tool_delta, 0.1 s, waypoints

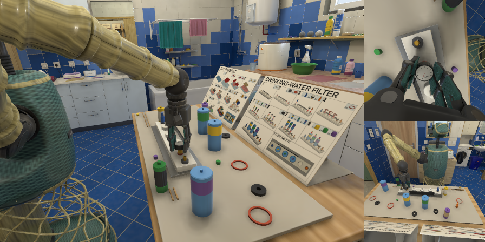R -25 349 643, 0 100 1, -96 0 27, 36. Base. Camera 431, -2 37 93, 100 5 0

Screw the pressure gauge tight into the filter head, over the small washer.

R499499499500500501492 B500500500
